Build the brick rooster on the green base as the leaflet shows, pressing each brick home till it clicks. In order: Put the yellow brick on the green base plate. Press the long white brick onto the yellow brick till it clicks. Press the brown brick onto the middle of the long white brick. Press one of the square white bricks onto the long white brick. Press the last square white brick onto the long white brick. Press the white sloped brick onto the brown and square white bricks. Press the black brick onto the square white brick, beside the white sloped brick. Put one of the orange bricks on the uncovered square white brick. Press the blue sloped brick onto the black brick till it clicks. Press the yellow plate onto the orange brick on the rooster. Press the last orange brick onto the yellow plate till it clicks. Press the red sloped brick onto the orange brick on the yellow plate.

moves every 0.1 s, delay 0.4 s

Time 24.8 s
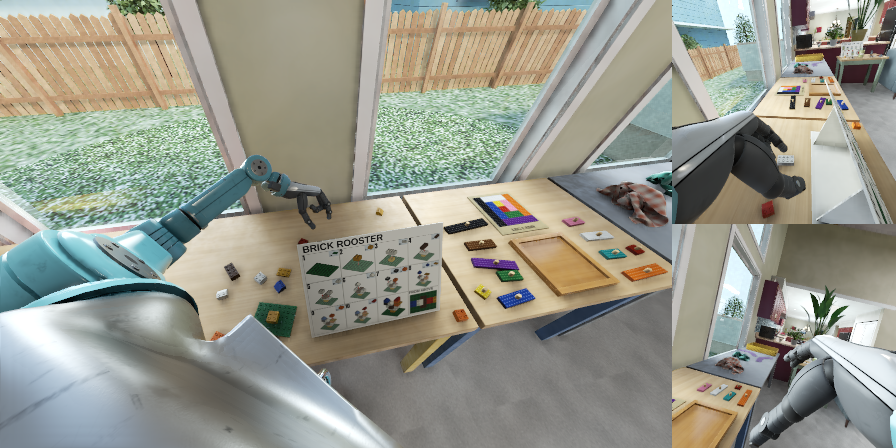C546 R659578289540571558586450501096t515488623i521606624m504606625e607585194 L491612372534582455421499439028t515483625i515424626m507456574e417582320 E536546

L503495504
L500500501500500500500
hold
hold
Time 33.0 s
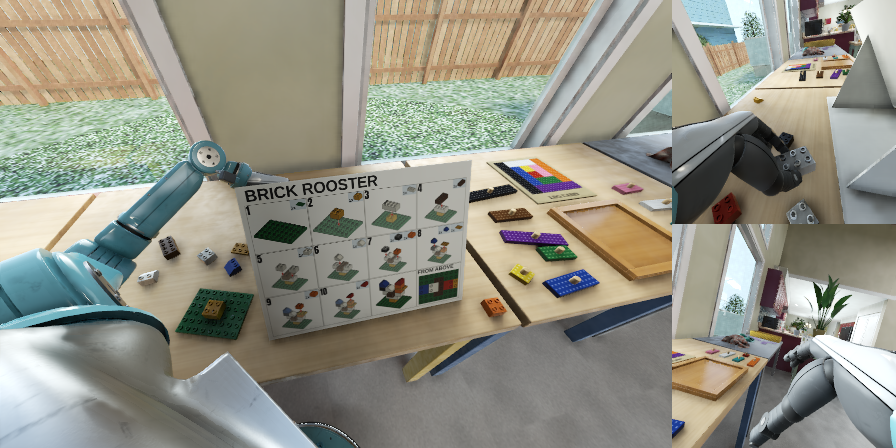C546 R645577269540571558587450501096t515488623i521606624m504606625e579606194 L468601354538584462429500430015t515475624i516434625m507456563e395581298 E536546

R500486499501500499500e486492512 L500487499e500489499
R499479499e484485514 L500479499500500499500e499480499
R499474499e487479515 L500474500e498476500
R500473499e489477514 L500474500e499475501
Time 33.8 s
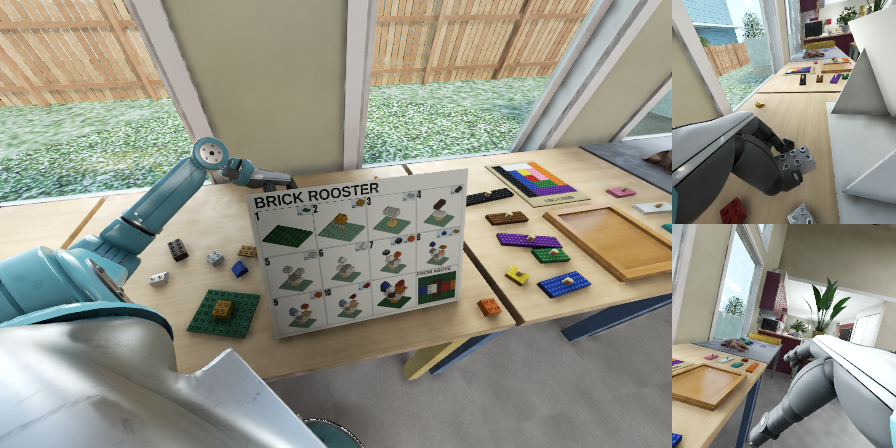C546 R647575272541570559586449501096t515488623i521606624m504606625e575606205 L470600358538584462429500430015t516475624i516434625m507455563e397579302 E536546

R501482500e490478507 L500481500e501479500
R501484500e489478507 L500483501e501480499
R500490501499500501500e487480505 L500489501e502482498
Re489489505
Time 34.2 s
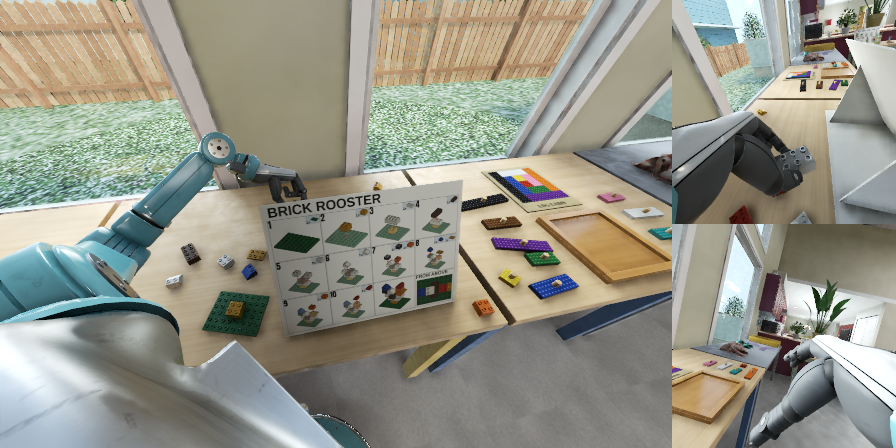C546 R650575276541570559586449501096t515488623i521606624m504606625e574607212 L473600362538584462429500430015t516475624i516434625m507455563e400580306 E536546

L500500500
hold
hold
hold
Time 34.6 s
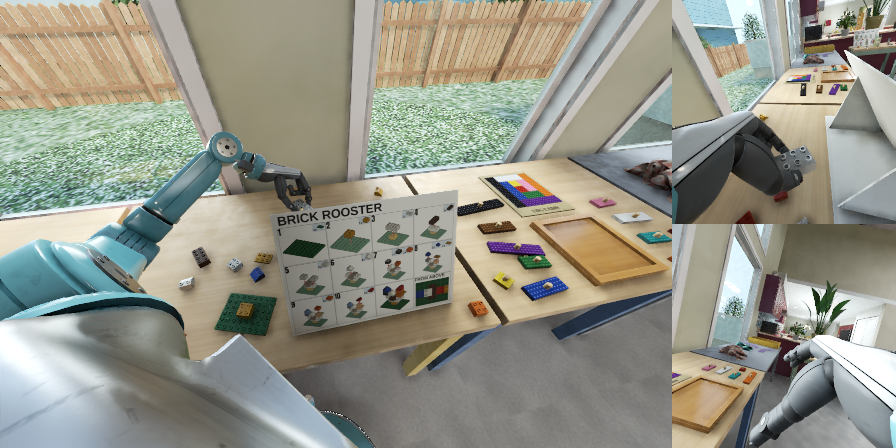C546 R652578279540571558587450501096t515488623i521606624m504606625e571606217 L475602365538584462429500430015t516475624i516434625m507455563e403581308 E536546

R500499500 B499500502
B496503511
B491507527
B484510544
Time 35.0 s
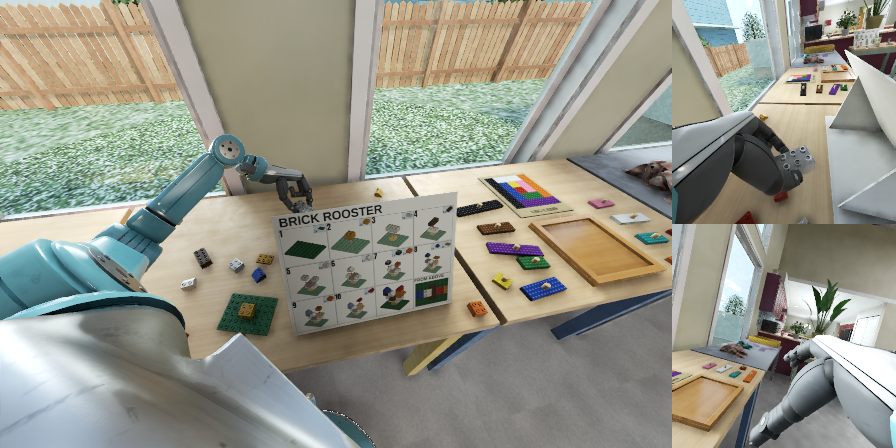C546 R652578279540571558587450501096t515488623i521606624m504606625e571607217 L475603365538584462429500430015t516475624i516434625m507455563e403581308 E536546

B480512557
B478513563
B478514562
B480512555
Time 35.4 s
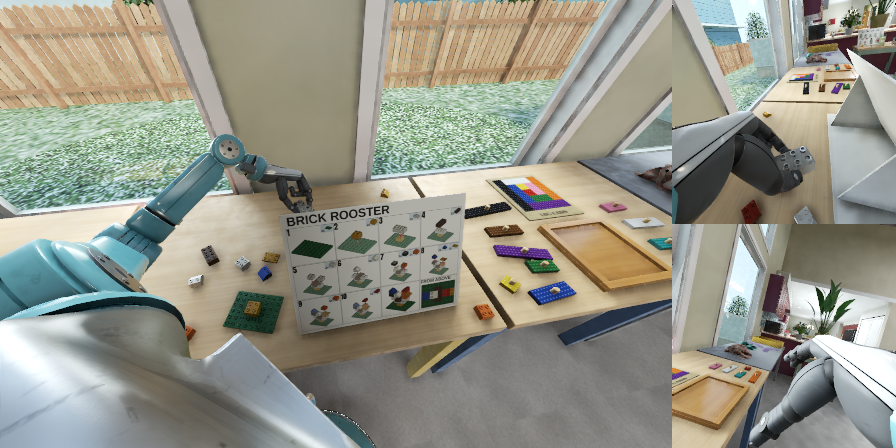C546 R652578279540571558587450501096t515488623i521606624m504606625e569606218 L475603364538584462429500430015t516475624i516434625m507455563e399581306 E536546

B484510543
L502500499500500501500 B490506528
L502500500
hold
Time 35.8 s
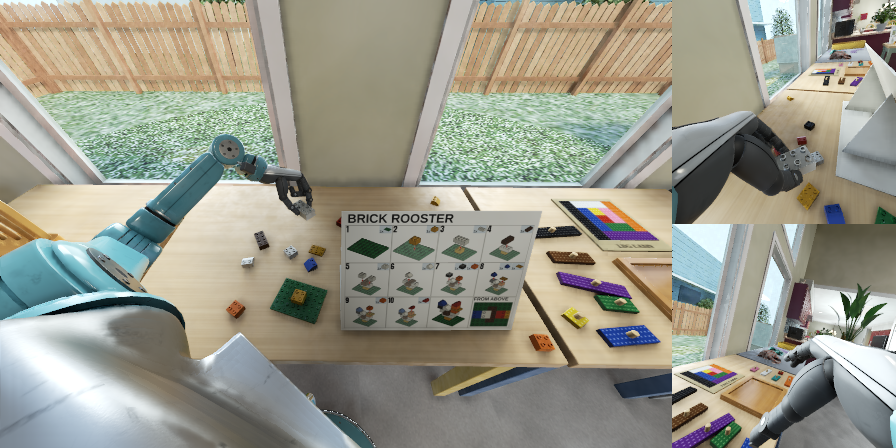C546 R652578279540571558587450501096t515488623i521606624m504606625e571607217 L475603365538584462429500430015t516475624i516434625m507455563e403581308 E536546

hold
hold
hold
hold
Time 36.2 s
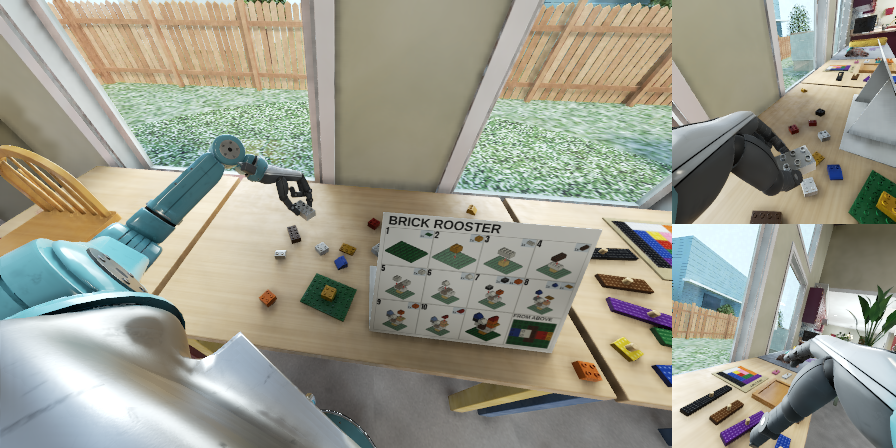C546 R652578279540571558587450501096t515488623i521606624m504606625e571607217 L475603365538584462429500429015t516475624i516434625m507455563e403581308 E536546

L501501498
L504506489500498500500
L508512478500496500500
L512517468500493500500
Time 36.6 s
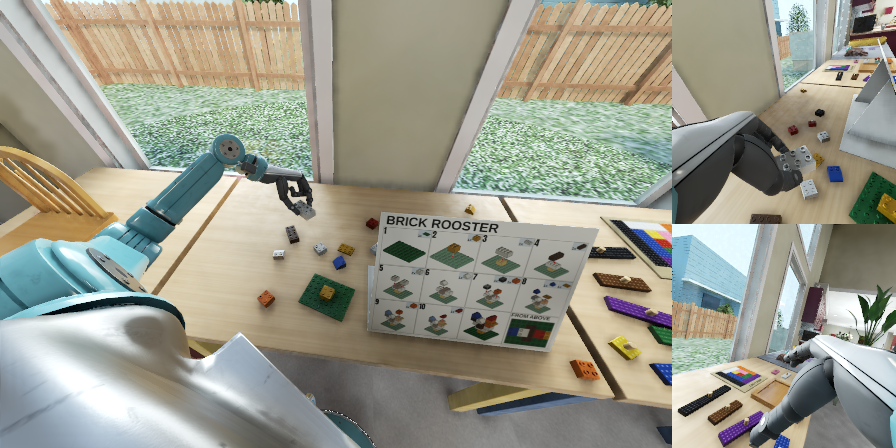C546 R652578279540571558587450501096t515488623i521606624m504606625e571607217 L475603365537585462429499430015t516475624i516434625m507455563e403581308 E536546

L514521462500491500500
L515522460499490500500
L515522460499489500500
L515523459500489500500
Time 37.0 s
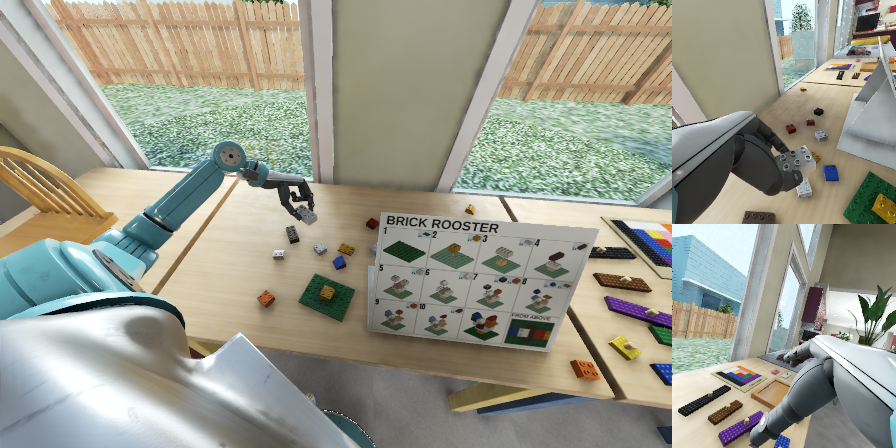C546 R652578279540571558587450501096t515488623i521606624m504606625e571607217 L478607356539585464433499425015t516475624i516434625m507455563e400585301 E536546

L515523459500490500500e506522457
L514522462499491500500
L513521466499492500500
L511519473500493500500
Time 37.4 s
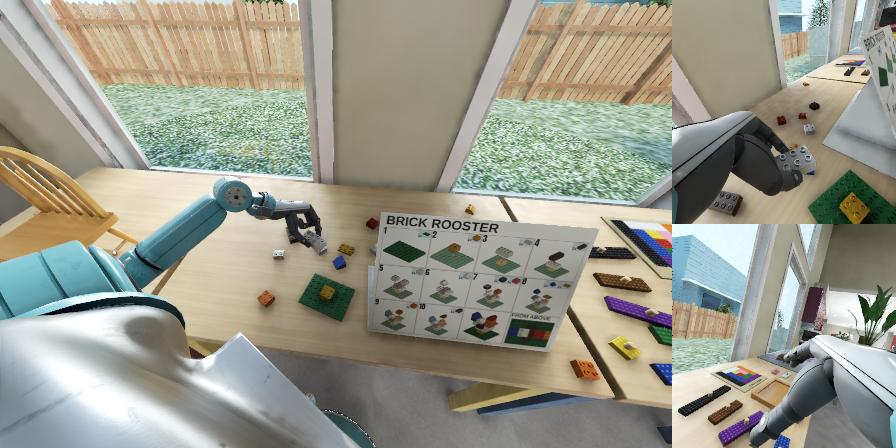C546 R652578279540571558587450501096t515488623i521606624m504606625e571607217 L484616341544585470444499417015t516475624i516434625m507455563e398593285 E536546

L508516480500495500500
L504514489
L501514496
L500511499
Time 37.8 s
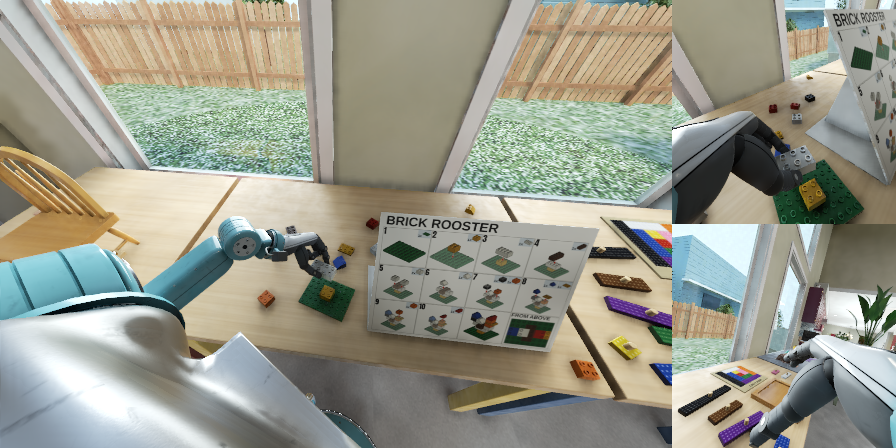C546 R652578279540571558587450501096t515488623i521606624m504606625e571607217 L490625326548584475456498410015t516475624i516434625m507455563e402600268 E536546

L500508500
hold
hold
L500500500
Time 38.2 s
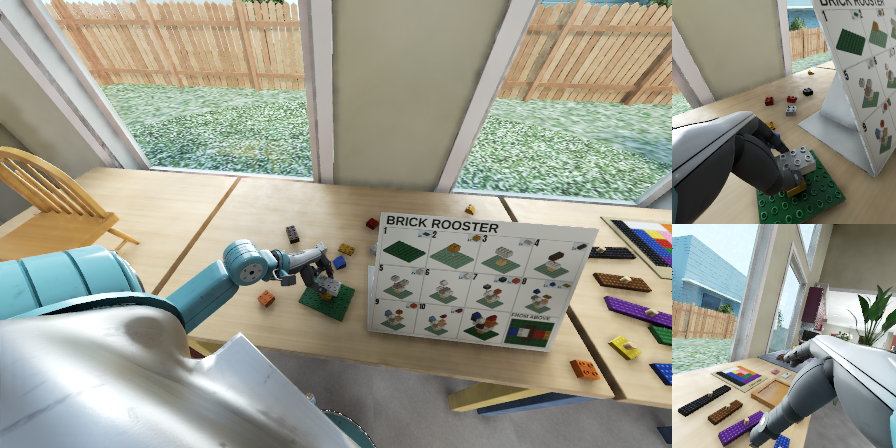C546 R652578279540571558587450501096t515488623i521606624m504606625e571607217 L492631322548584477459498409015t516475624i516434625m507455563e404601263 E536546

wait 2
L499501500501499501500
L498502499
L499504499
L500504500
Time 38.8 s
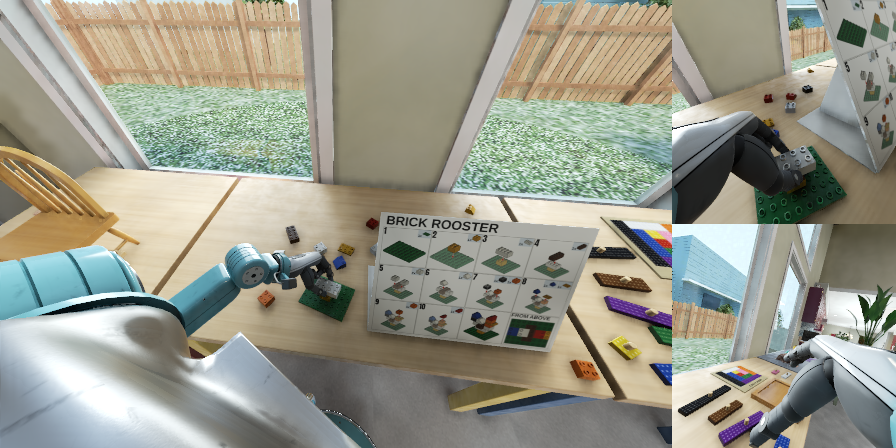C546 R652578279540571558587450501096t515488623i521606624m504606625e571607217 L491632322548584477459499409015t516475624i516434625m507455563e404602263 E536546

L500504500
L500503500
L500502499
L500502500
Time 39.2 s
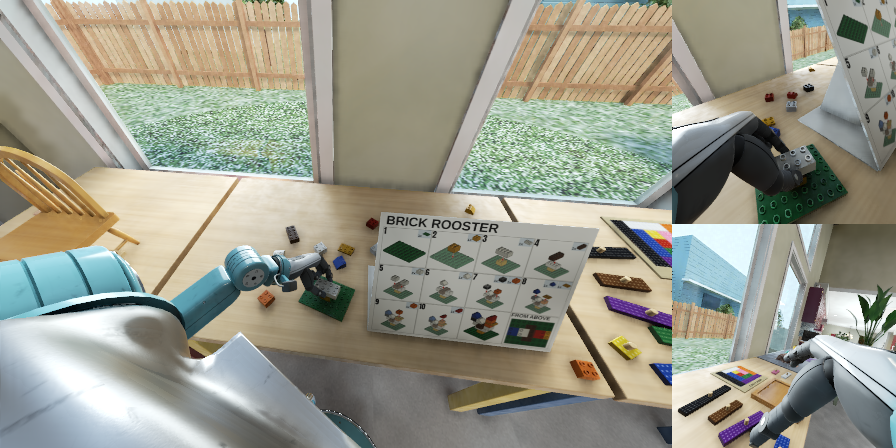C546 R652578279540571558587450501096t515488623i521606624m504606625e571607217 L491634322548585478460499409015t516475624i516434625m507455563e404602262 E536546

hold
hold
L500502500
hold
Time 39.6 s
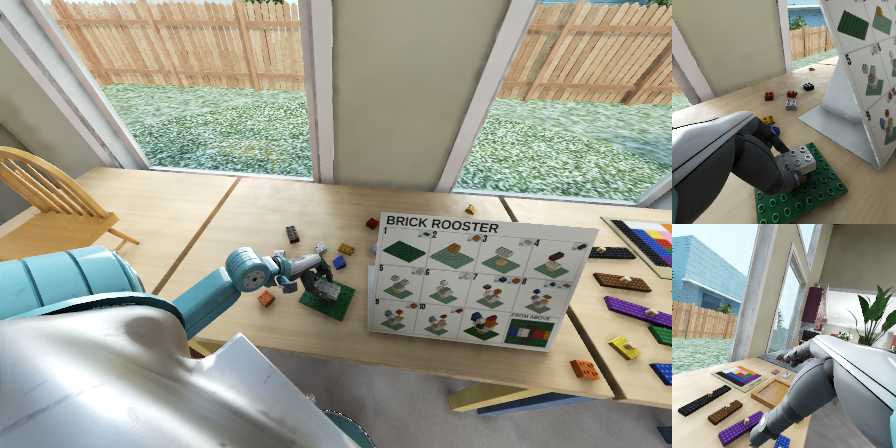C546 R652578279540571558587450501096t515488623i521606624m504606625e571607217 L491635322548585478459499409015t516475624i516434625m507455563e404602262 E536546

hold
L500503499t502476493i503523492
L500505499t502475492i503524491
L500506499
L499507499
L499508499
hold
L499506499
L499506499500500501500
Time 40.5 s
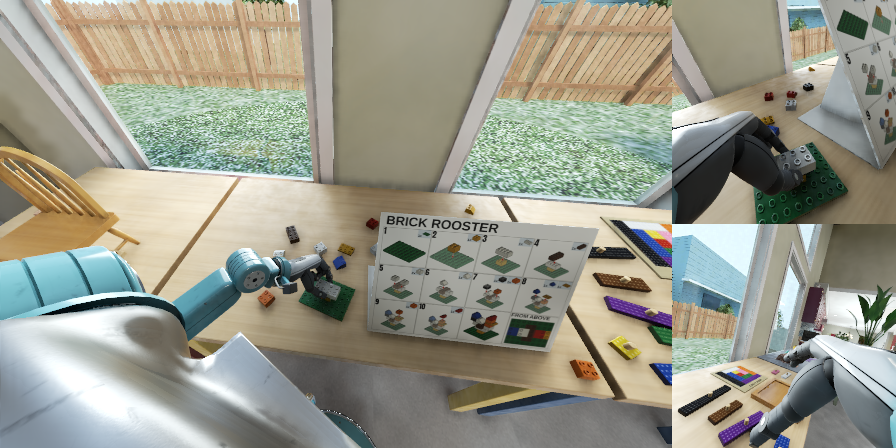C546 R652578279540571558587450501096t515488623i521606624m504606625e571607217 L491635322548585478459499409015t516474624i515434625m507455563e404602262 E536546

hold
L500506499
hold
hold
L500503500t500487497i502513497
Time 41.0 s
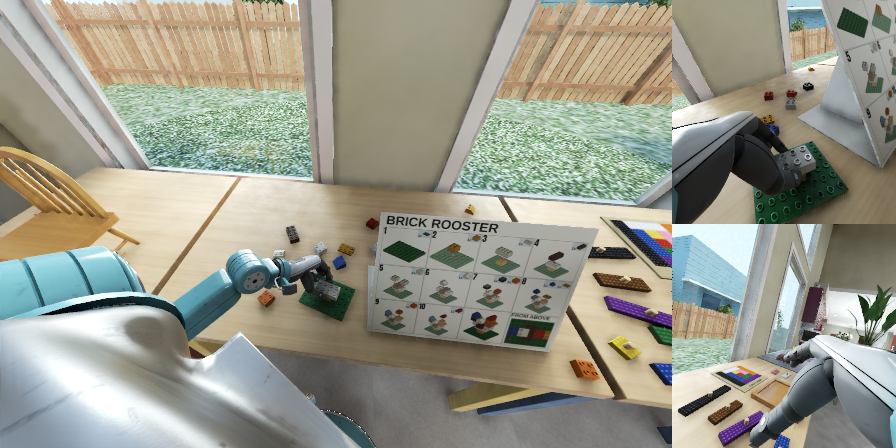C546 R652578279540571558587450501096t515488623i521606624m504606625e571607217 L491636322548585479459500409015t517474624i515434625m507455563e404602261 E536546

L500500500t500499500i500501500
L500499500t500501500i500499500
L500498500t500501500i500499500
L500495500t500502500i500499500
L500492500t500502500i500498500
L500489500t500506500i500493500m500501504
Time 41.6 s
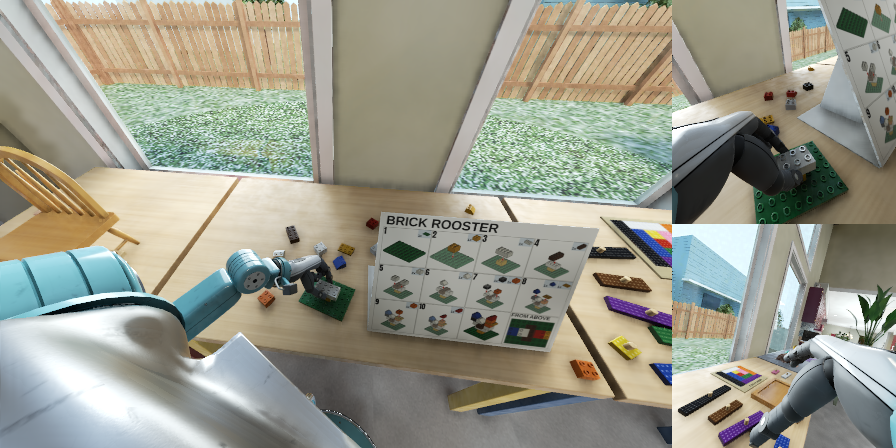C546 R652578279540571558587450501096t515488623i521606624m504606625e571607217 L491635322548585478459499409016t516476624i515433626m507455563e404602261 E536546

L500489500m500501506
L500493500t499503500
Lm499500506
Lm499500506
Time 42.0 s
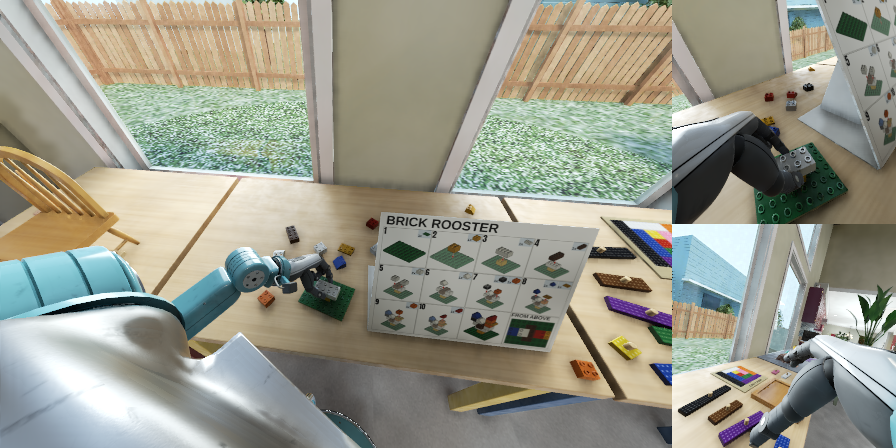C546 R652578279540571558587450501096t515488623i521606624m504606625e571607217 L491632322548585478459499409021t516479624i515430626m507455563e404602262 E536546

hold
L500500502t500502500i501498500m500500502
L497496506500498499500t500507500i500493500m500500501
L492492512499496499500t500513500i500488500
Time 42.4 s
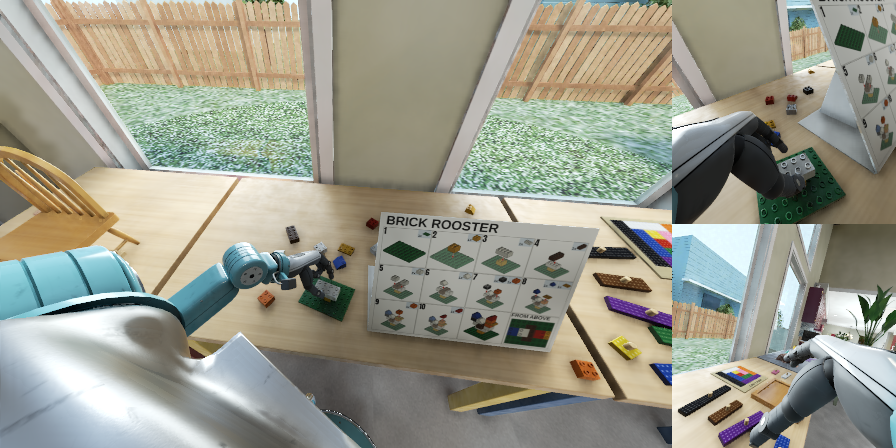C546 R652578279540571558587450501096t515488623i521606624m504606625e571607217 L491631322548585478459499409026t515482624i515425626m506456570e404601263 E536546

L486493522499492498500t500516500i500485500
L481496532499488497500
L478499536499486496500
L478501536499484495500
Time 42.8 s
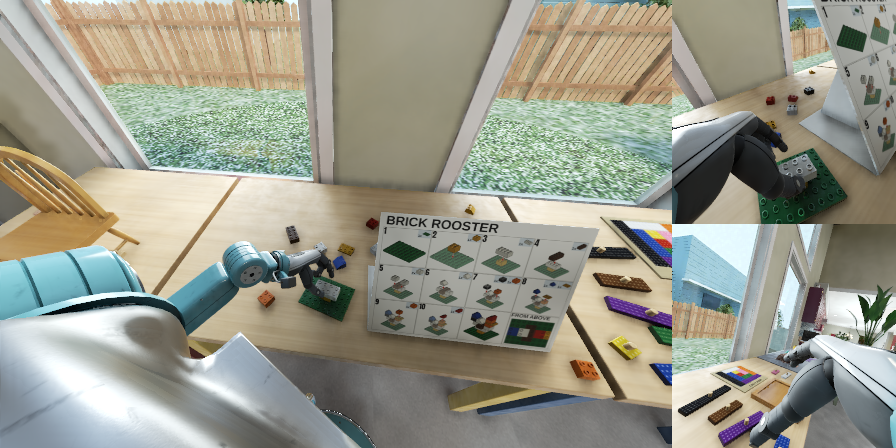C546 R652578279540571558587450501096t515488623i521606624m504606625e571607217 L490629324549585479462499408035t515488624i515418626m506456574e403601264 E536546

L478502534500483495500
L479503533500483495500
L479503533500484495500
L480503533501484495500
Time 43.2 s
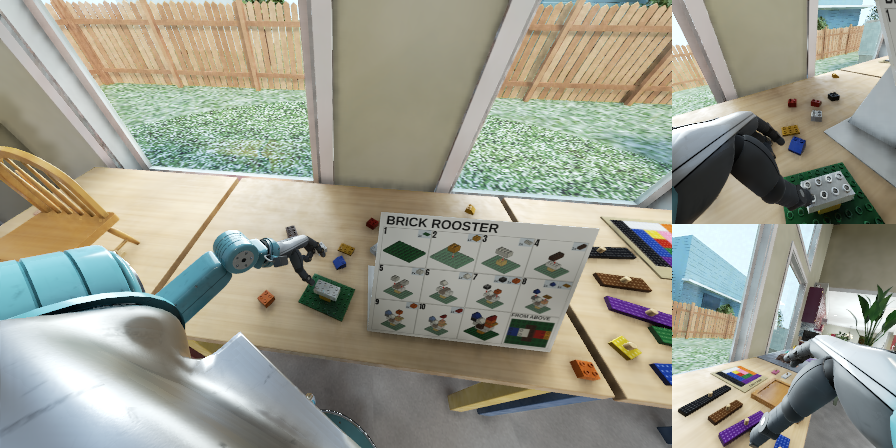C546 R652578279540571558587450501096t515488623i521606624m504606625e571607217 L481628339557581488481499402052t515500624i515408626m506456574e404602265 E536546

L479504533501483496500
L480504533501483496500
L480505532501485496500
L481507531501486496500
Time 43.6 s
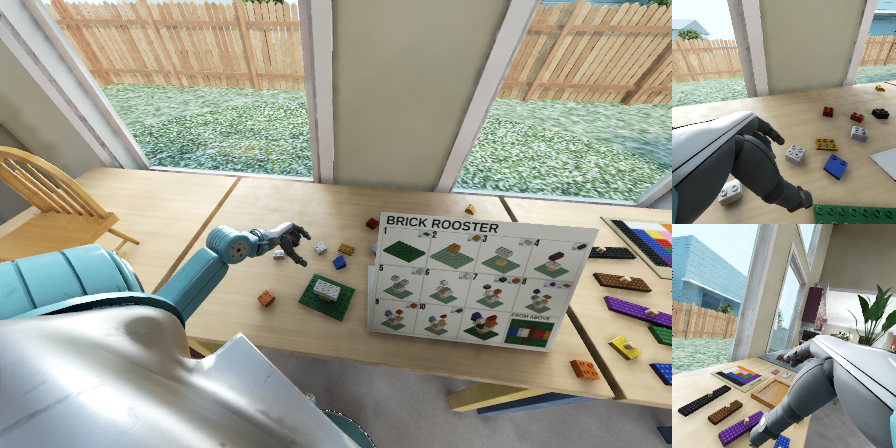C546 R652578279540571558587450501096t515488623i521606624m504606625e571607217 L473629354565576503505500400053t515500624i515408626m506456574e409605264 E536546

L484509526501488497500
L488510521501491498500
L491510514501494499500
L495510509501496499500
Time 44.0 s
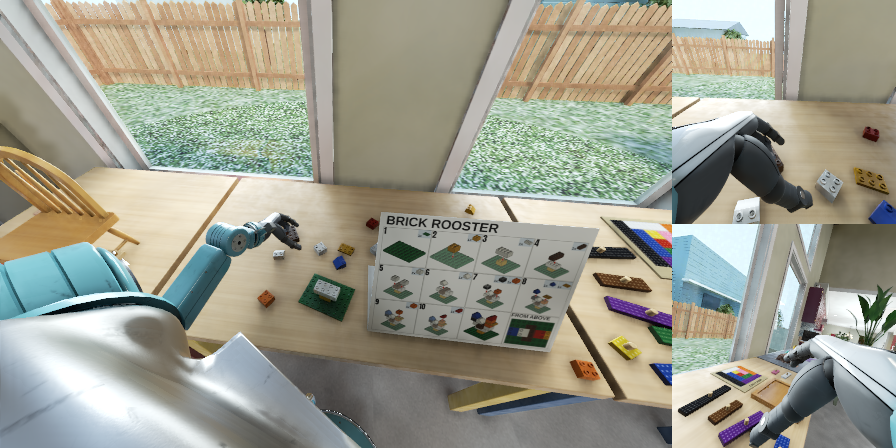C546 R652578279540571558587450501096t515488623i521606624m504606625e571607217 L464631368567572518527499404053t515500624i515408626m506456574e415608267 E536546

L497510504
L499507501501499500500
L500504500
hold
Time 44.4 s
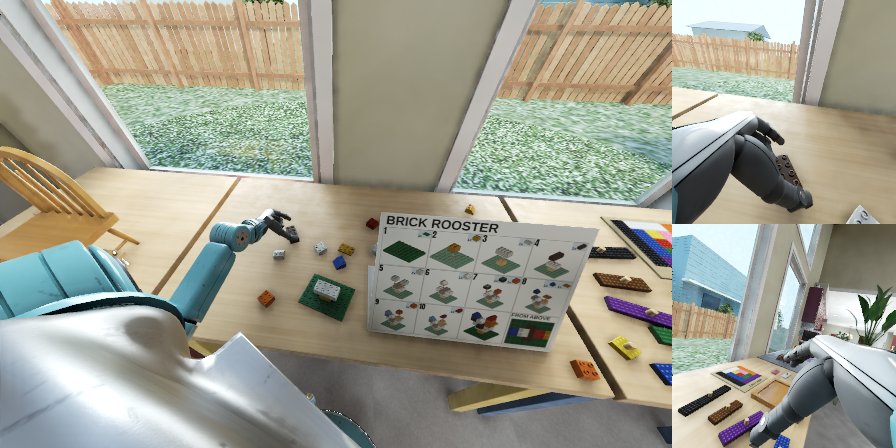C546 R652578279540571558587450501096t515488623i521606624m504606625e571607217 L460635375567570526536500407053t515500624i515408626m506456574e419610270 E536546

hold
hold
hold
L499504500
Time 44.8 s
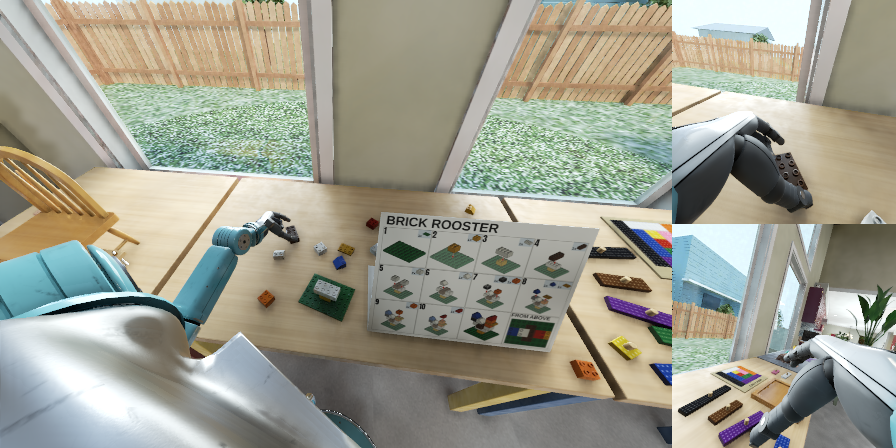C546 R652578279540571558587450501096t515488623i521606624m504606625e571607217 L460637376567570527537501407053t515500624i515408626m506456574e420610269 E536546

L498508500t500497500i500501500
L498510500t500495500i500504500
L499509500500499500500t500495500
L500507500t500495500i500504500
L500504500t500495500i500504500
Lt500495500i500504500
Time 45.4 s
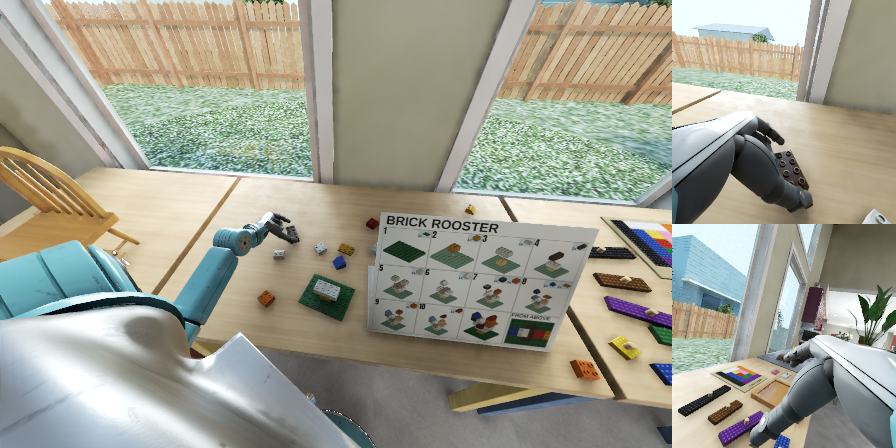C546 R652578279540571558587450501096t515488623i521606624m504606625e571607217 L459640376567570527537501407050t515498624i515409626m506456574e420610269 E536546

Lt500496500i500504500
Lt500496500i500504500
L500499500t500497500i500502500
L500494500t501490500i501509500m500500498
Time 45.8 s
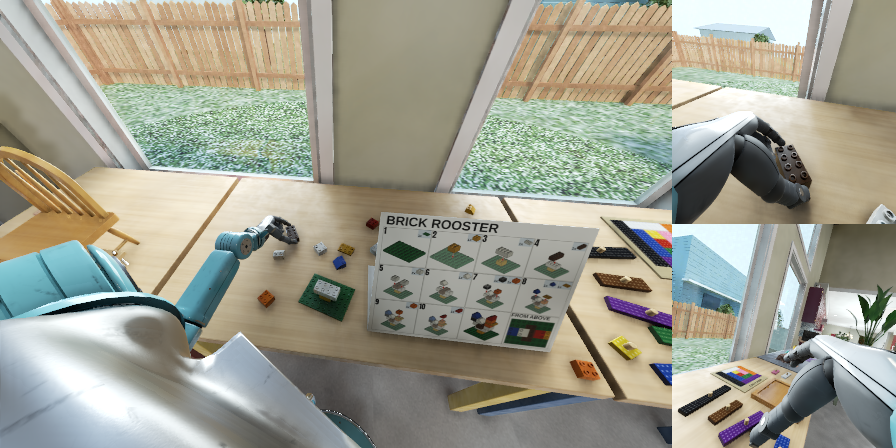C546 R652578279540571558587450501096t515488623i521606624m504606625e571607217 L459642376566570528538500407041t515491624i515414626m506456574e421610269 E536546

L501488499500501500500t501483499i501516499m500500497
L505482493500503500500t501482498i501518498
L509479485500507500500t501481498i501519498m500500497
L516480473499512500500m500500497
L522483464499516499500m500500497
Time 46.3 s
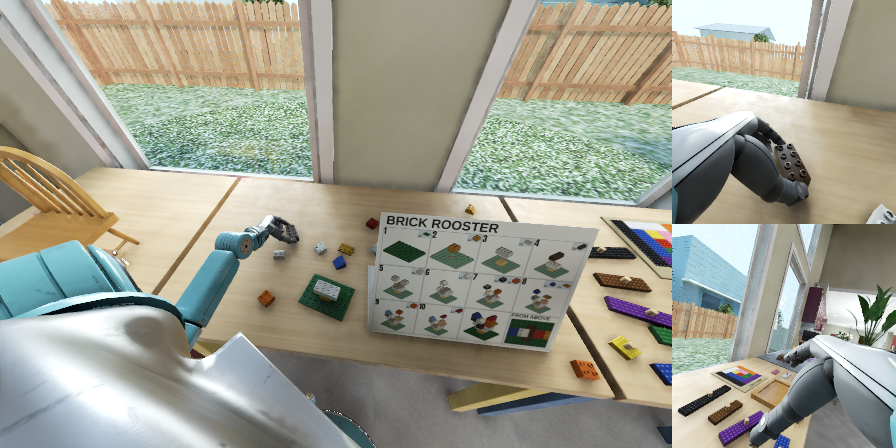C546 R652578279540571558587450501096t515488623i521606624m504606625e571607217 L459640376566570527538500407039t515490624i515415626m506456573e420610269 E536546

L524487461500518499500m500500497
L524490462500519500500
L523491463500519500500m500500497
L523492464499519499500
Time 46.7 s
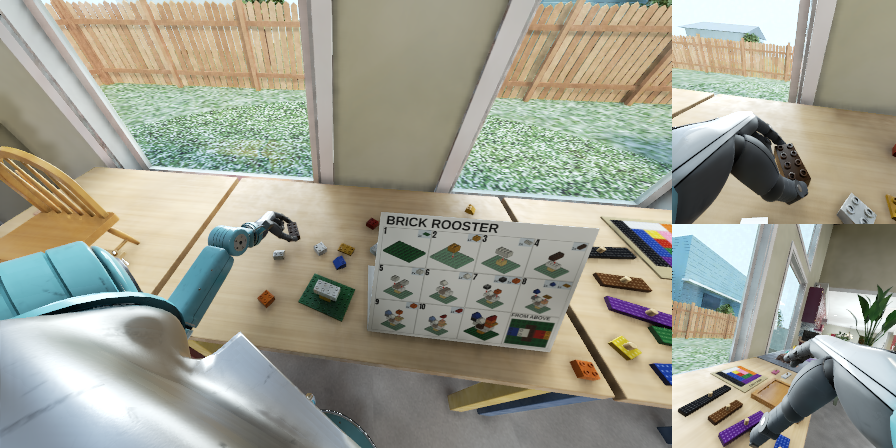C546 R652578279540571558587450501096t515488623i521606624m504606625e571607217 L466631365570570516523500403038t515489625i515416626m506456569e413607265 E536546

L523492463499519499500m500500497
L523491463500519500500
L524492461500518500500
L525493461499517500500m500499499
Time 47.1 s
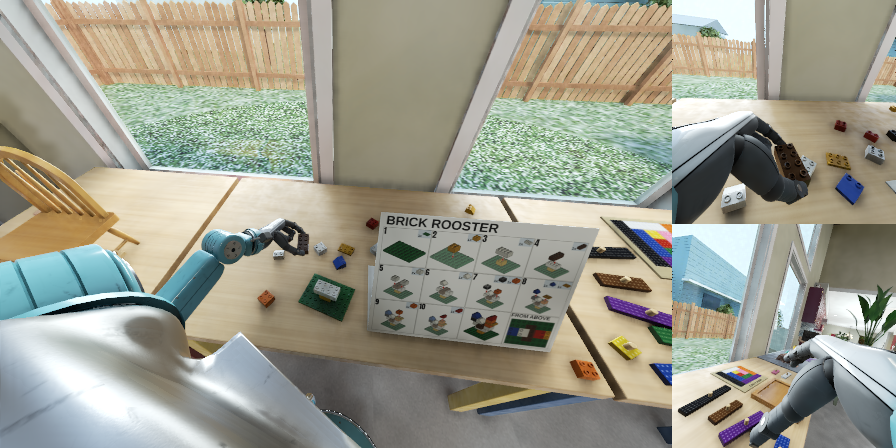C546 R652578279540571558587450501096t515488623i521606624m504606625e571607217 L476627348572570497496500400038t515489625i515416626m506456565e404602262 E536546

L522495466499514500500
L517499473500510500500
L510505483500506500500
L505510492
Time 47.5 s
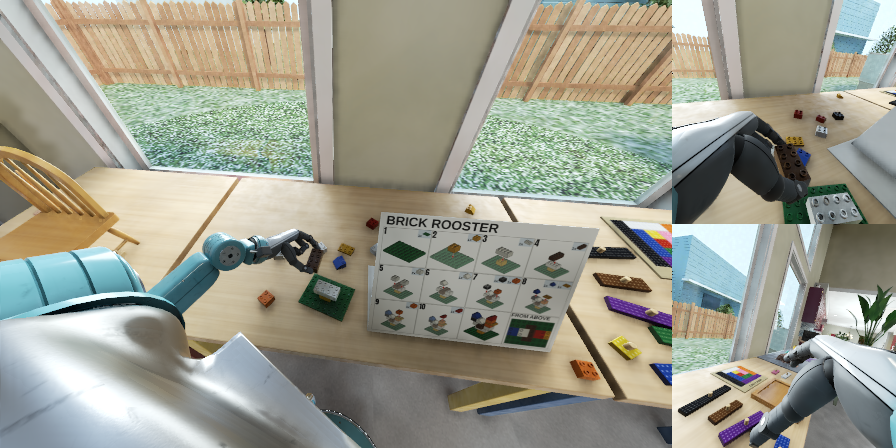C546 R652578279540571558587450501096t515488623i521606624m504606625e571607217 L485624333569570480473500404038t515489625i515416626m506456564e399598263 E536546

L502511498499501499500
L500508500
L500504501
L500502500
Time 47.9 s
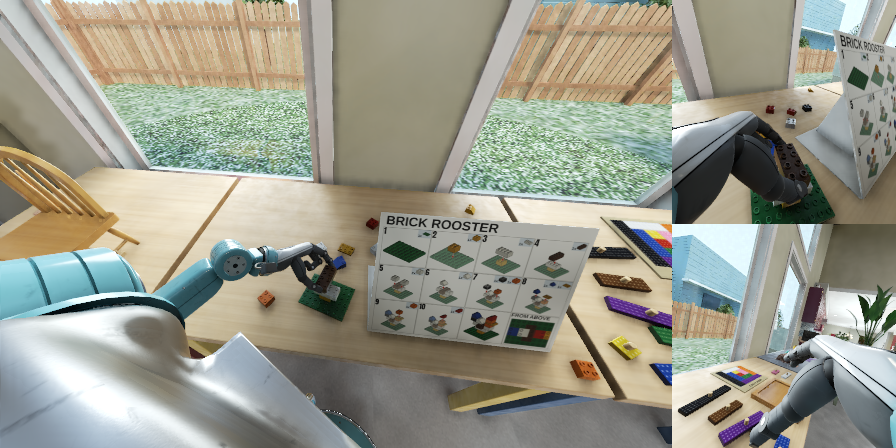C546 R652578279540571558587450501096t515488623i521606624m504606625e571607217 L491625323565570471460499408038t515489625i515416626m506455563e399598262 E536546

hold
hold
hold
L499501499
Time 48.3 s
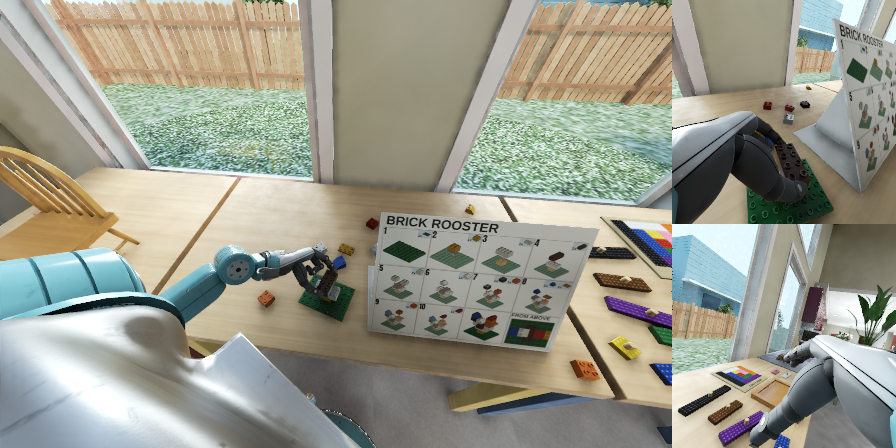C546 R652578279540571558587450501096t515488623i521606624m504606625e571607217 L491627322566569470460499408038t515489625i515416626m506455563e399598262 E536546

L497503497500499500500
L498504498
L500503499
L500503500
L500503500
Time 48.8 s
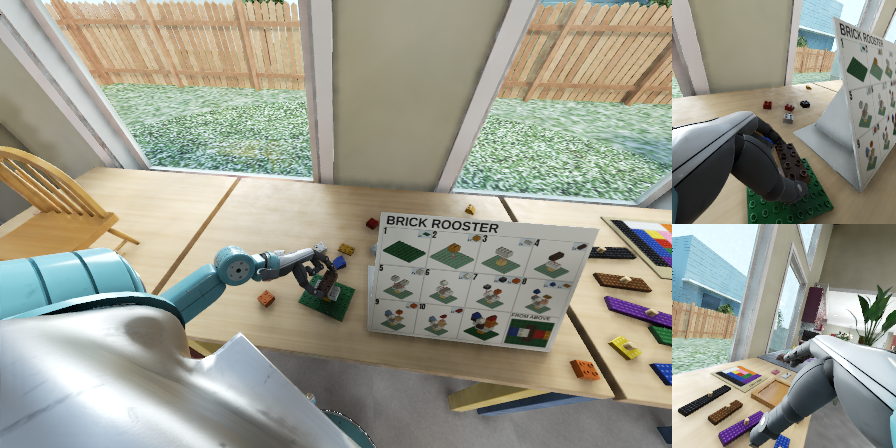C546 R652578279540571558587450501096t515488623i521606624m504606625e571607217 L491628322566569471460499408038t515489625i515416626m506455563e399597261 E536546

L500503500
hold
hold
L500502500
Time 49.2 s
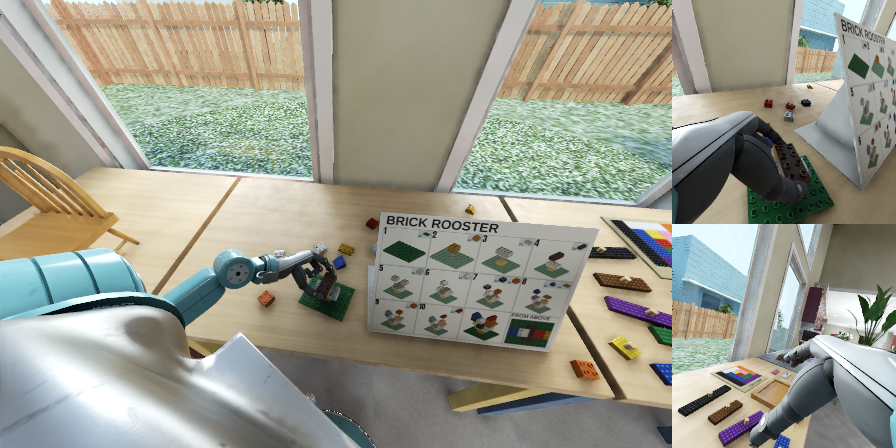C546 R652578279540571558587450501096t515488623i521606624m504606625e571607217 L490630322566569471461499408038t515489625i515416626m506455563e399597261 E536546

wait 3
L500503500t500476496i502524496
L500504500t500475496i502525496
L500505500t500474496i502526496
L500506499t500473495
L500507499
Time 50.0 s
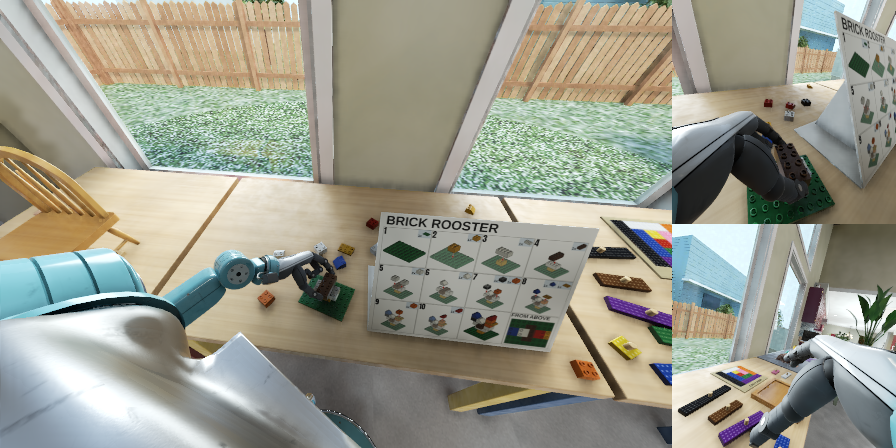C546 R652578279540571558587450501096t515488623i521606624m504606625e571607217 L491630322566569471461499408038t516489625i515417625m506455563e399598261 E536546

L500508499e503503496
hold
hold
hold
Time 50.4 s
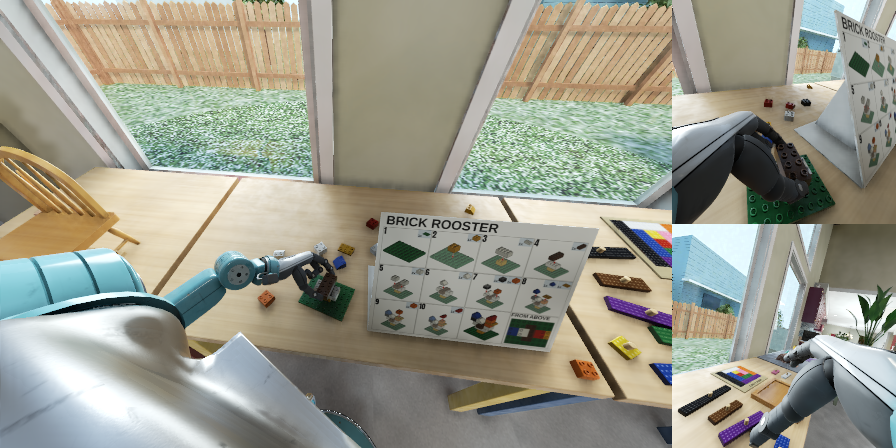C546 R652578279540571558587450501096t515488623i521606624m504606625e571607217 L491631322566569471461499408038t516489624i516417625m506455563e399598261 E536546

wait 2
L500502500t499487499i500513499
L500500500t501500500i500501500
L500499500t500501500i500499500
L500498500t500501500i500499500
L500495500t500502500i500498500
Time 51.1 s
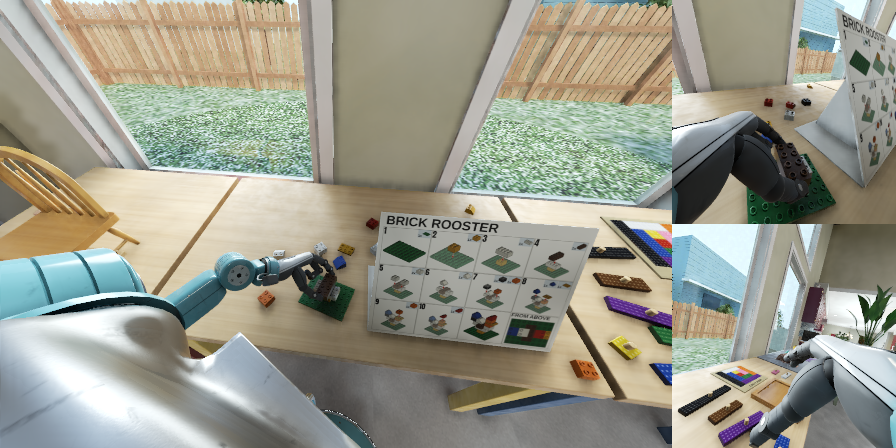C546 R652578279540571558587450501096t515488623i521606624m504606625e571607217 L490631322567569471461500408038t516489624i516417625m506455563e399598260 E536546

L500491500t500502500i500498500
L500489500t500508500i500493500m500501504
L500489500t499506500i500495500m500502507
Lt499504500m500502508
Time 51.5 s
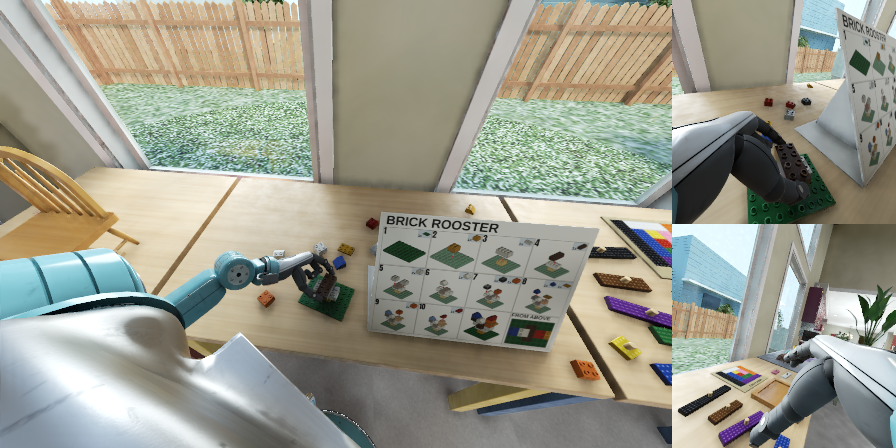C546 R652578279540571558587450501096t515488623i521606624m504606625e571606217 L490630321566569471461499408041t516491624i516414625m506455563e399598260 E536546

L500498500m500500506
Lm500499504
Lm500499503
L501499501
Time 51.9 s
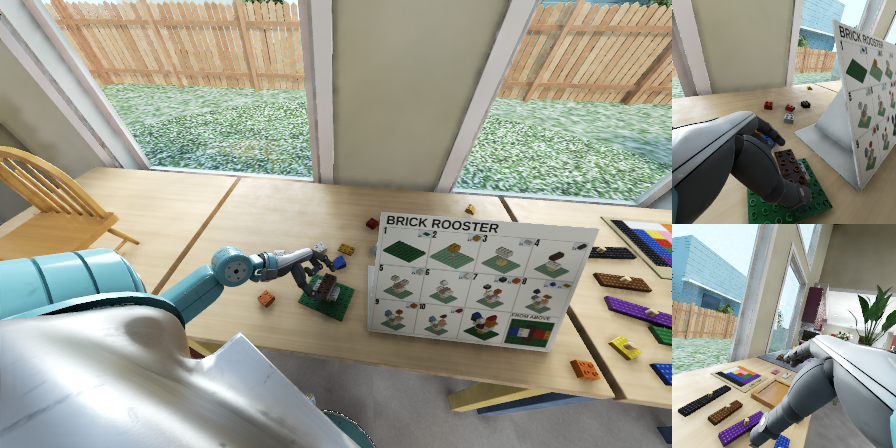C546 R652578279540571558587450501096t515488623i521606624m504606625e571607217 L490626322566569471461499408050t516498624i516409625m506457569e399597261 E536546

L505494505501504502500
L510490509503509505500
L514491512504513507500
L516494514505515508500t500497500i500503500
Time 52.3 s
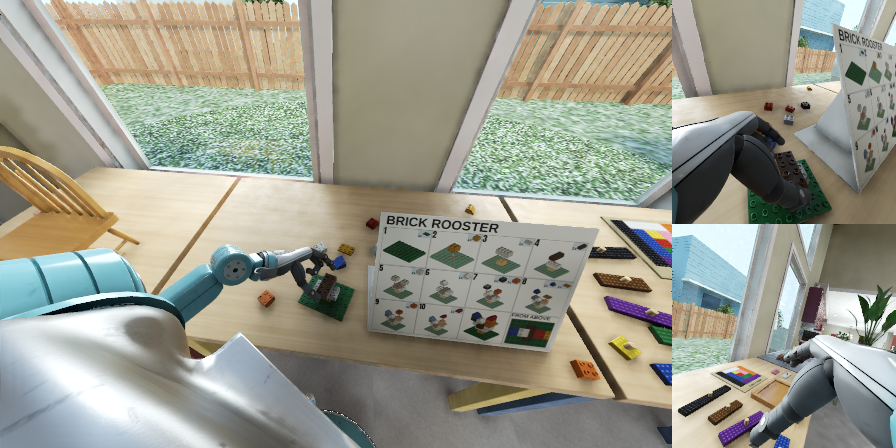C546 R652578279540571558587450501096t515488623i521606624m504606625e571607217 L490626322566569471461499408050t515498624i516409625m506456574e399597261 E536546

L516496515506515509500t500492500i500508500
L515498514506516509500t500488500i500512500
L515498512507516508500t500488500i500511500
L514498512508516507500t500495500i500505500
